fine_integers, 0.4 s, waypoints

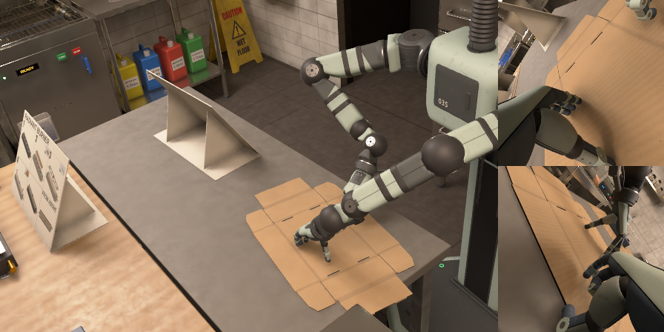R 377 -96 3, 18 6 -98, 92 35 19, 30, tips 14 10 91, 13 68 91, 5 37 63, -8 34 56. L 560 -28 14, 1 0 -100, -12 99 0, 81, tips 13 9 104, 18 -88 105, 1 -89 104, -11 -88 102. Base. Camera 1104 930 1090, -31 -76 -58, -87 46 -14
37669,-9563,342,17102,24827,2296,2988,1383,973,9071,1293,6778,9124,501,3663,6259,-809,3353,5565,56006,-2761,1367,-1927,31263,4,8060,1269,890,10377,1770,-8764,10474,132,-8890,10433,-1060,-8789,10219,0,0,0

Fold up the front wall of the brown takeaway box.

38592,-9461,1823,16880,24526,3032,2875,1058,1238,9000,1306,6752,9086,453,3668,6242,-761,3356,5547,55879,-2223,-407,-2133,31450,939,8019,1277,847,10414,1770,-8718,10501,-29,-8287,10818,-1054,-8790,10218,15,-9,-3
